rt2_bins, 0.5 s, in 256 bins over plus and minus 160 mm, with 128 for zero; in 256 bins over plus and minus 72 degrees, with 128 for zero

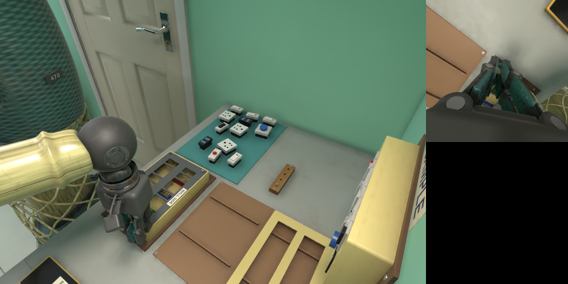R 650 -272 839, 0 -2 -100, -99 -11 0, 8. Camera 924 -485 1321, -31 70 -64, 93 37 -4

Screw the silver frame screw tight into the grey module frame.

0 138 136 130 128 128 223 203
